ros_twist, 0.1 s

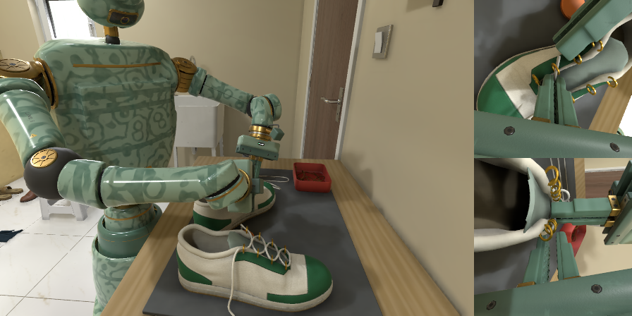R 542 79 98, -26 84 -48, -30 40 87, 10. L 506 116 86, 11 -46 -88, -67 -69 27, 2. Base. Camera 871 -385 406, -59 72 -37, 77 64 0

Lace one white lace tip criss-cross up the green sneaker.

right_twist: {linear: {x: 0.008, y: -0.002, z: -0.001}, angular: {x: 0.00, y: 0.00, z: 0.00}}
right_gripper: {position: 0.010}
left_twist: {linear: {x: 0.000, y: 0.000, z: 0.000}, angular: {x: 0.00, y: 0.00, z: 0.00}}
left_gripper: {position: 0.000}
cmd_vel: {linear: {x: 0.000, y: 0.000}, angular: {z: 0.00}}
